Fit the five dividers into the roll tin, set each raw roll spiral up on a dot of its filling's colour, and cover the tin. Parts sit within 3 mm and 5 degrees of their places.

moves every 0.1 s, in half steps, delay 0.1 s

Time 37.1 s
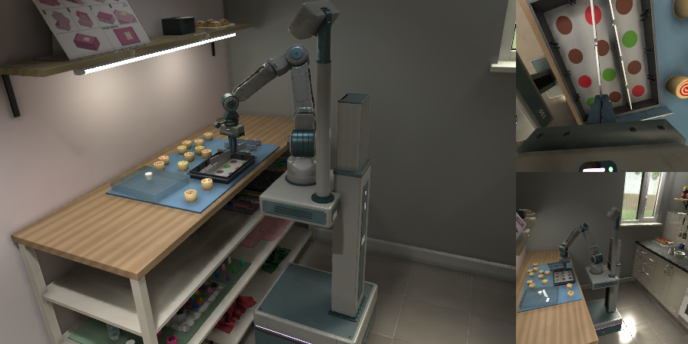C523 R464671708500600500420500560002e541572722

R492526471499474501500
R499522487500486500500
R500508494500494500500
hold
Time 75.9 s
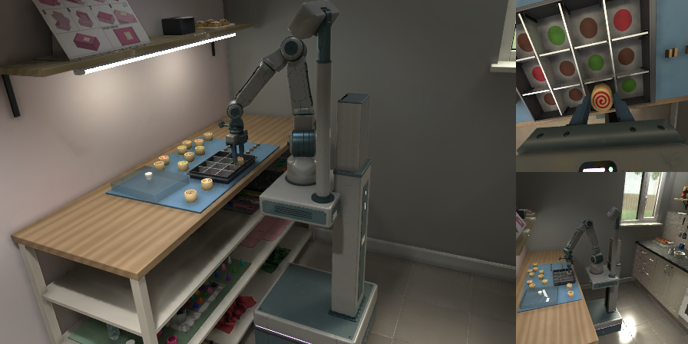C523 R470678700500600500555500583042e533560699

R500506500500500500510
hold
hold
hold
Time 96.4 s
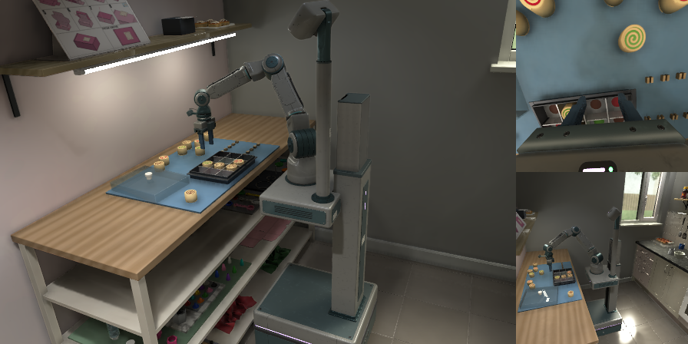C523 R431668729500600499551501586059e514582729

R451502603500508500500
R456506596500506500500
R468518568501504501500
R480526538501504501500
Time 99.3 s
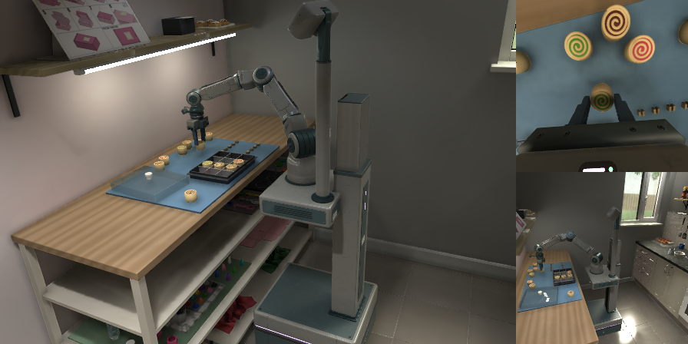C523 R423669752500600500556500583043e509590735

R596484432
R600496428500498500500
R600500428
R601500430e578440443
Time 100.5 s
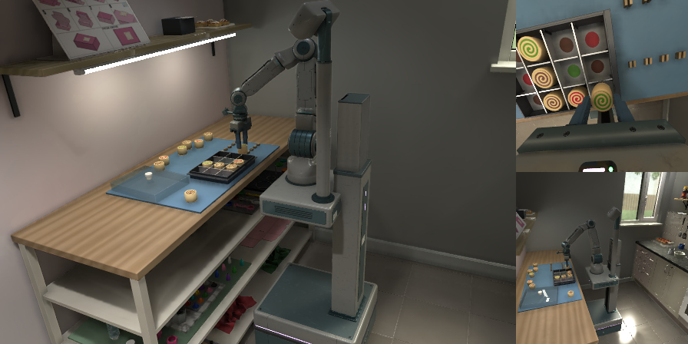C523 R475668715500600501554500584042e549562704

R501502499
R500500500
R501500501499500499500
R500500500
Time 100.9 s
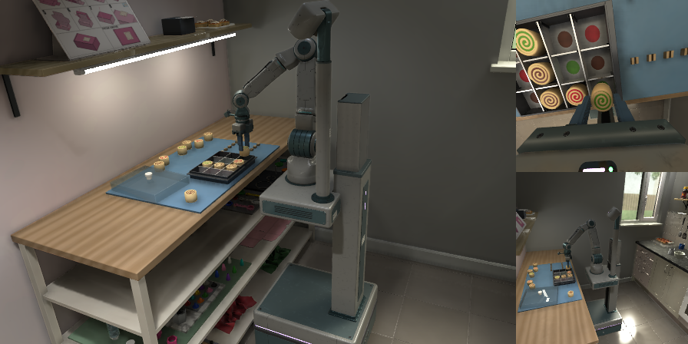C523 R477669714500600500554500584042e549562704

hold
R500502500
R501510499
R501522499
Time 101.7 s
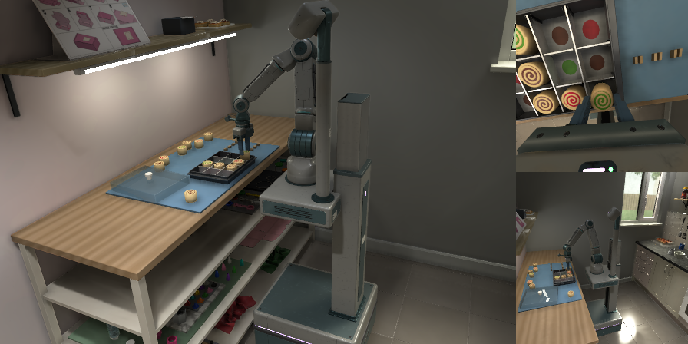C523 R477675714500600500554500584042e546563706

R501514499
R501506499501500501510
hold
hold
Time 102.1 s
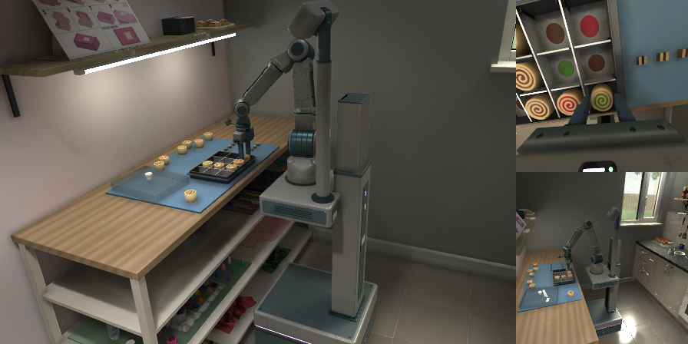C523 R477679713500600500554500584052e543563708

hold
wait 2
R499478501
R494458505500500500507
R477444525500502500500
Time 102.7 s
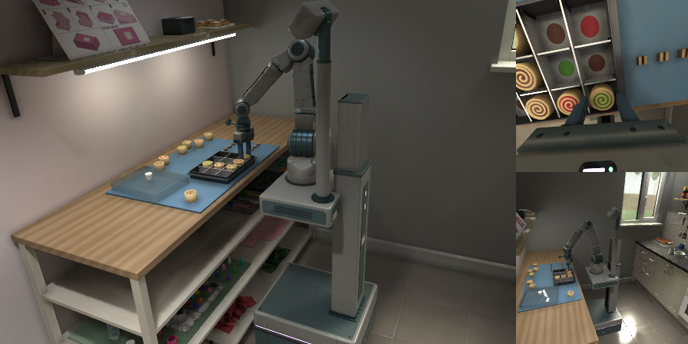C523 R477678713500600500554500584052e544563707

R457450548
R437468570
R427488580
R422498584501502499500
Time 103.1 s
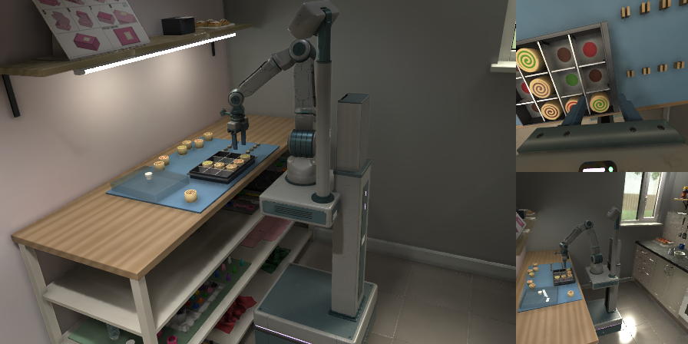C523 R468668724500600500555500584059e541566714

R421502585
R422500584500502500500
R421500585500502500500
R422500587
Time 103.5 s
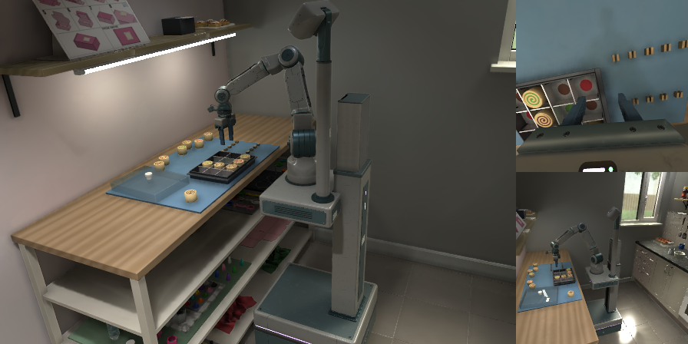C523 R452668741500600499556500583059e530577728

R422502584501502501500
R422502584
R422500587501502501500
R422500587
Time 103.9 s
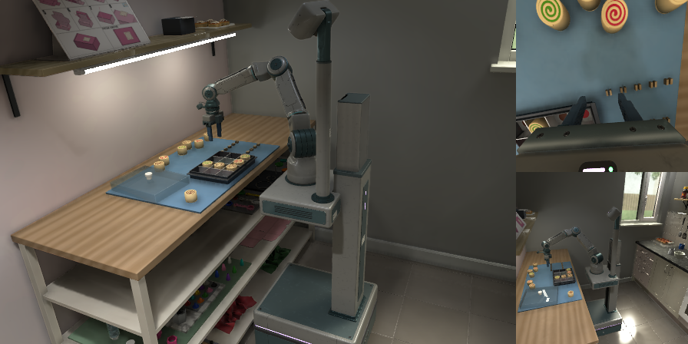C523 R439668756500600499556501583059e520586735

R422500584503502500500
R424502582
R428506576501502501500
R449516556
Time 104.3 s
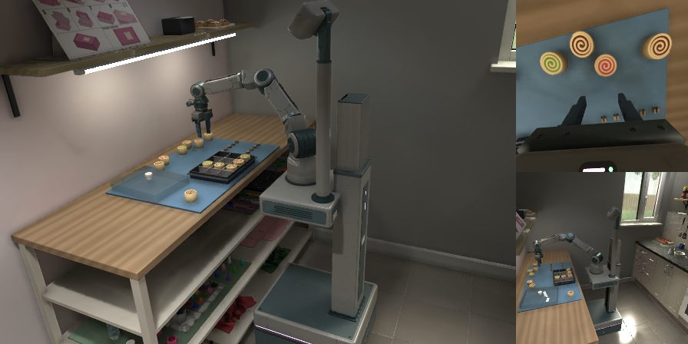C523 R423668773501600500557500582059e504601740

R471524533501502501500
R490518515
hold
R500500500
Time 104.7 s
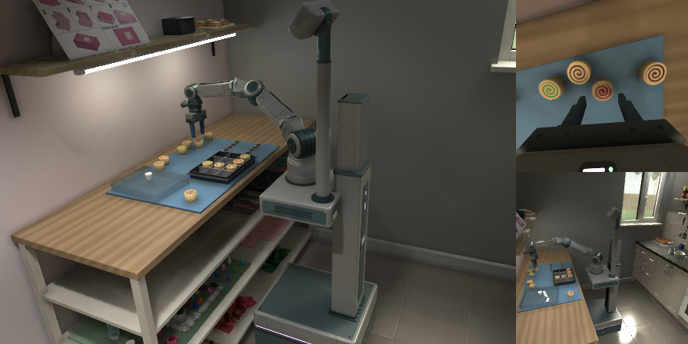C523 R416672781500600500558500581059e494611740

hold
hold
R499512501
R497526503
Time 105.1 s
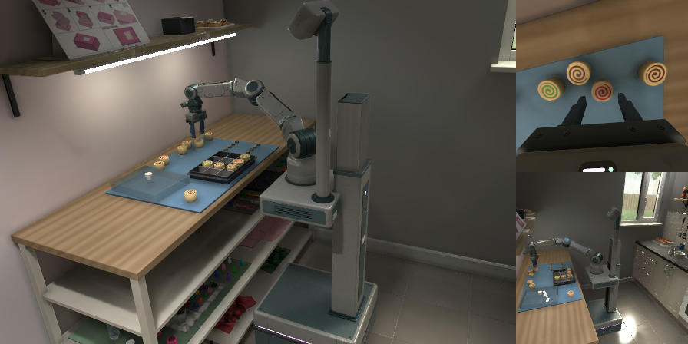C523 R416672781500600500558500581059e494611740

R497540503
R499538501500500500497
R500528500
R500516500500500500497
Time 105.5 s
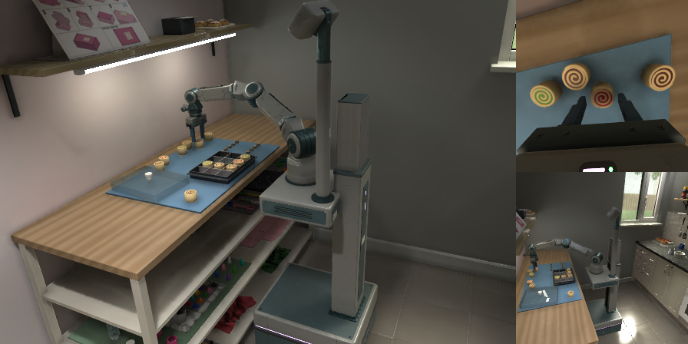C523 R416679781500600500558500581056e494614742

hold
R501502499500500500497
hold
R500500500500500500497
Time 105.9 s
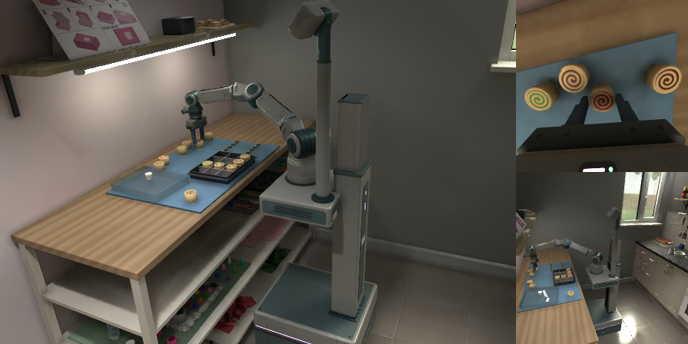C523 R416681781500600500558500581050e494614742

hold
R500498500500500500497
hold
R501498501500500500497
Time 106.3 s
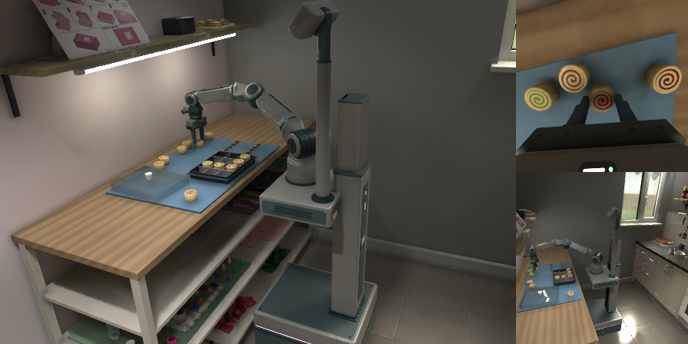C523 R416681781500600500558500581047e494614742

R500496500500500500497
R500480500500500500497
R502458496500500500497
R512434483500500500497
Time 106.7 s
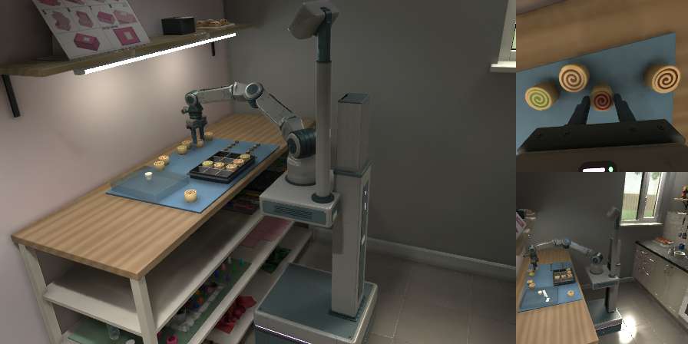C523 R416680781500600500558500581044e494614742

R524424464500500500497
R540438438
R551466417
R561490407
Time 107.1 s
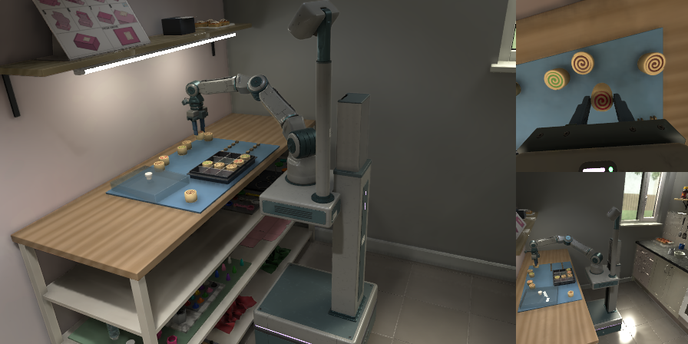C523 R420667775500600500558500581042e500603740

R561498404
R561500404
R561500404
R561498404
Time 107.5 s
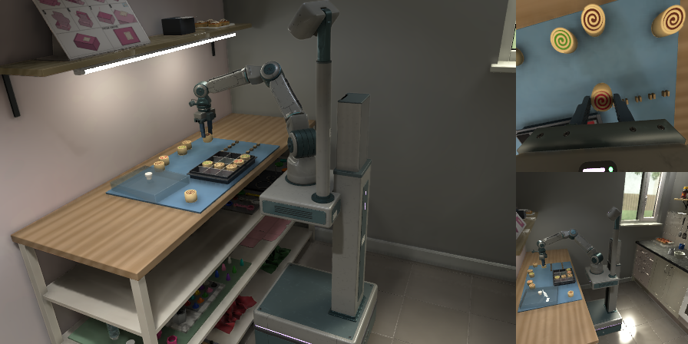C523 R432665756500600501558499581042e515589736

R561500404
R558502407
R555506415
R539514439
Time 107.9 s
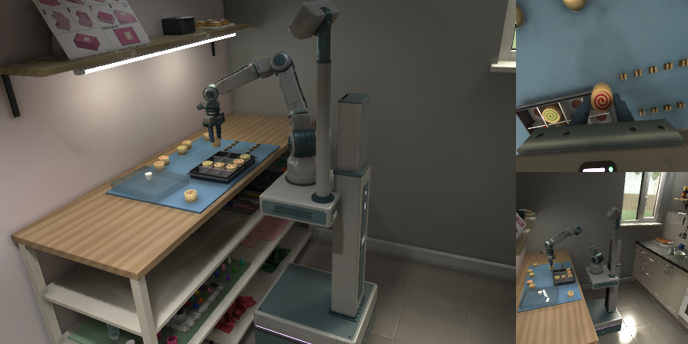C523 R445666735500600501558499581042e528576726

R521522464e509486483
R506518486
R502508496
hold
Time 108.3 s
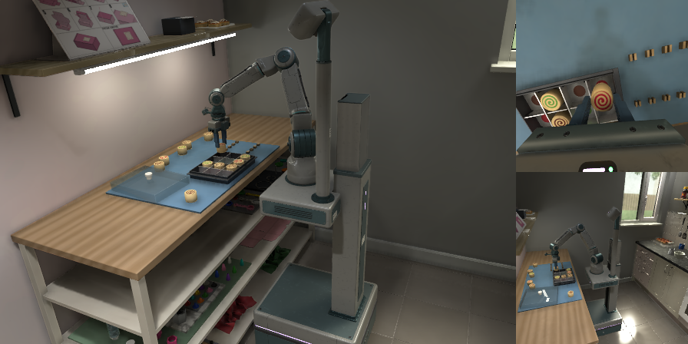C523 R449669728500600501558499581042e529574724

hold
hold
R500510500
R500522500
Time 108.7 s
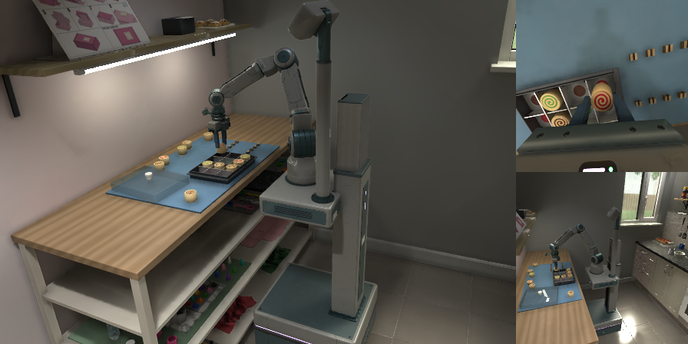C523 R449669728500600500558500581042e529574724

R500536500
R500540500
R500536500
R499526501
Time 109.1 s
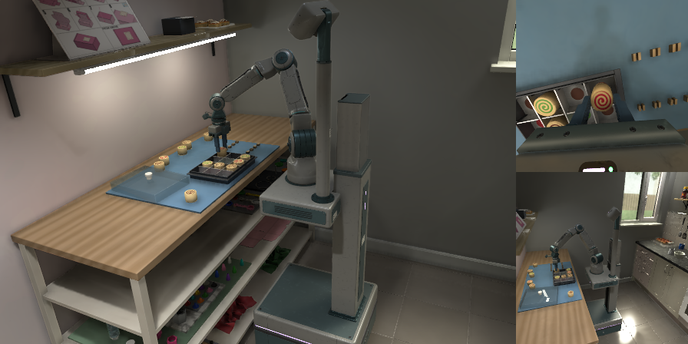C523 R449676728500600500558500581042e526577727

R500514500
R500506500499500501510
hold
hold
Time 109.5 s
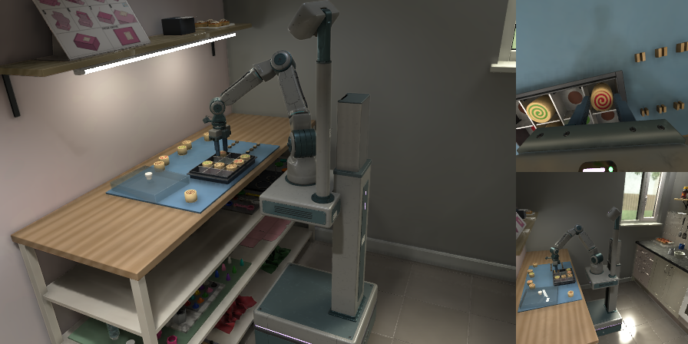C523 R449679728500600500558500581052e526578728

hold
hold
hold
R500476500
R493454504500500500508
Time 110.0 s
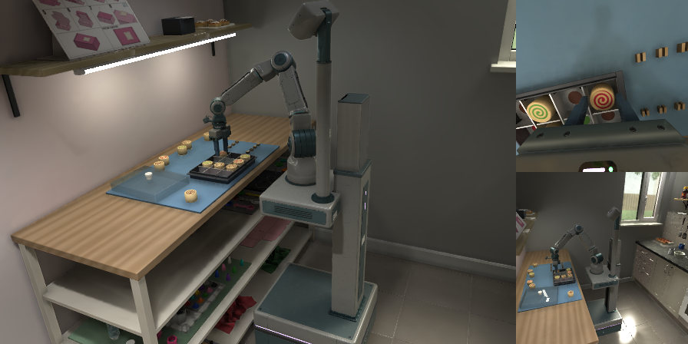C523 R449679728500600499558501581052e526578728

R467442520
R435450539
R408472554
R399490559
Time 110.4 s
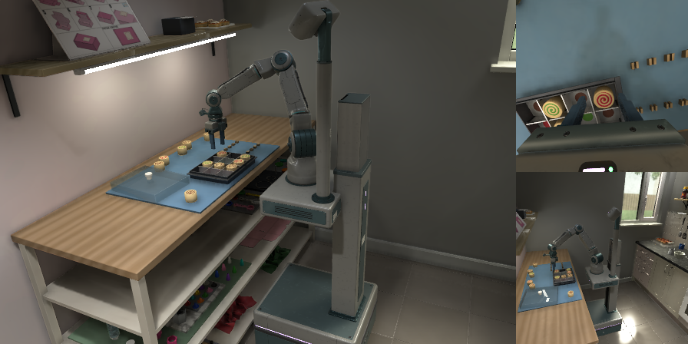C523 R441668733500600499558501581060e521581730

R395500563
R395502563503500500500
R393502562
R392502563
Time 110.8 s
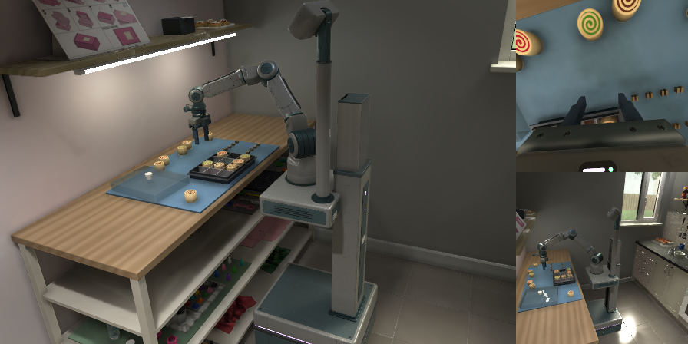C523 R422668744500600499558501581060e507591734

R395502563
R401506558
R428518540e418578483
R458528526e451558491
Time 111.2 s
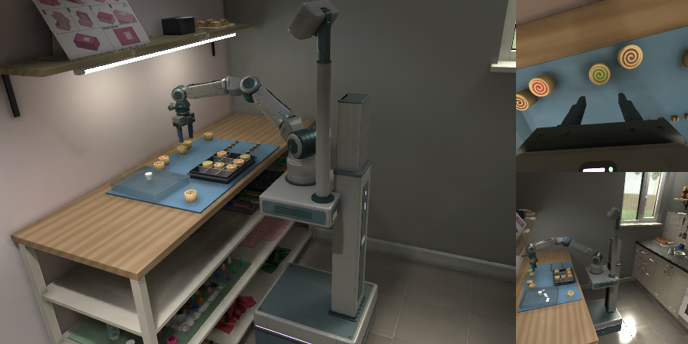C523 R402668756500600499558500581060e486607733

R485522514
R494508505
hold
hold
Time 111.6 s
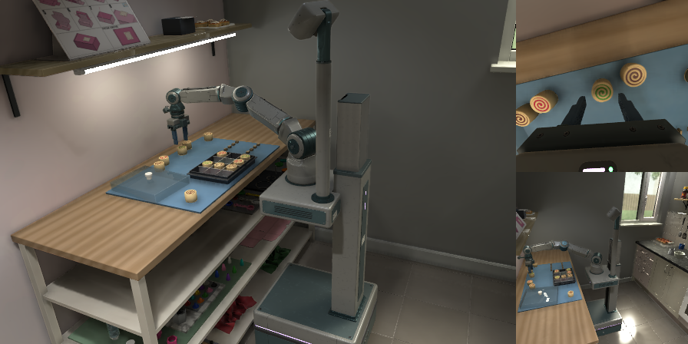C523 R396672760500600500558500581060e479615731

hold
R500514500
R501528501
R501540501
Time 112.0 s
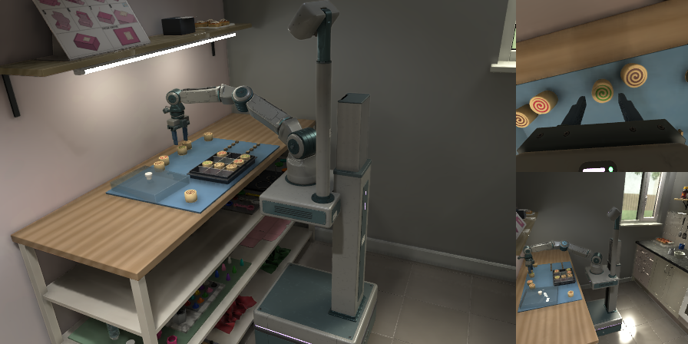C523 R396674760500600500558500581060e479615731

R500538503500500500497
R500528500
R500516500500500500497
hold
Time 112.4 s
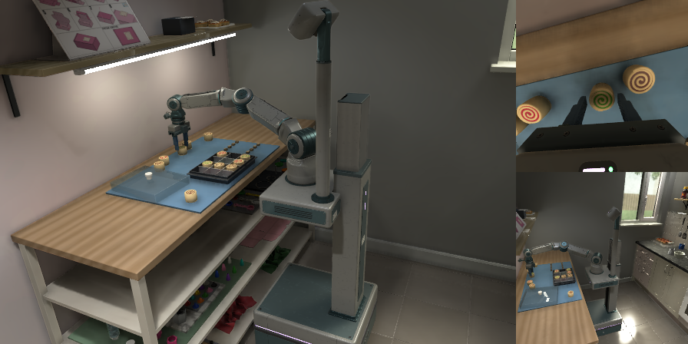C523 R396680760500600500558500581054e480618733

R500502500500500500497
hold
R500500500500500500497
hold
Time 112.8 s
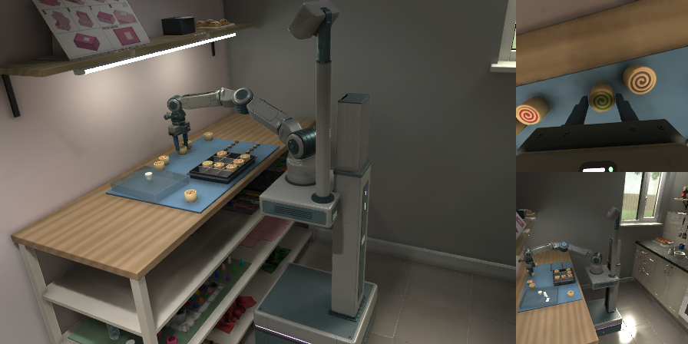C523 R396681760500600500558500581048e480618733

R500500500500500500497
hold
R500488500500500500497
R500466500
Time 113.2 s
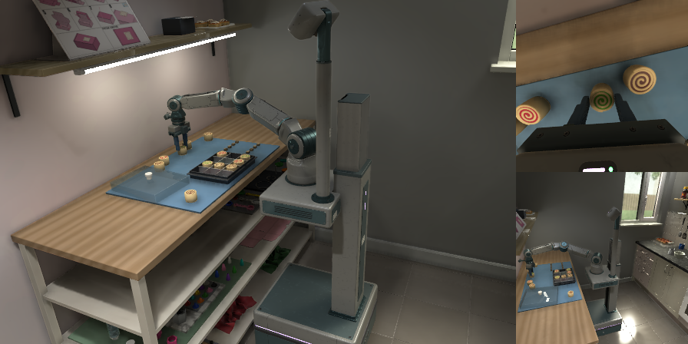C523 R396680760500600500558500581045e480618733

R510440490500500500497
R528422474500498500497
R552430456500498500497
R573456437500496500497
